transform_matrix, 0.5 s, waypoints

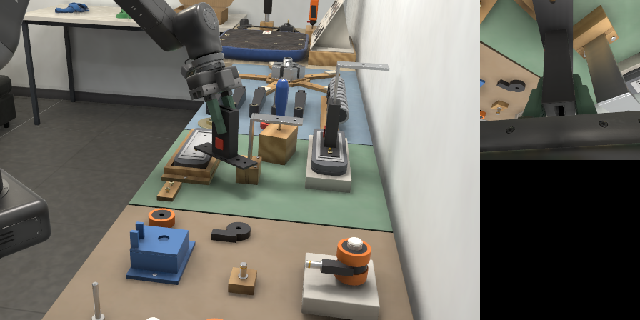R 536 -220 896, 0 -44 -90, 100 -1 0, 28. Base. Camera -200 -957 1267, 67 63 -40, 70 -72 3
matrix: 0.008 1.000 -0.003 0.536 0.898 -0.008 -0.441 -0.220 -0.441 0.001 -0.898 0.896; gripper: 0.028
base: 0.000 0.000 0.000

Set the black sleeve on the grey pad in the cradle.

matrix: 0.534 0.804 -0.262 0.568 0.722 -0.595 -0.353 -0.111 -0.440 0.000 -0.898 0.918; gripper: 0.000
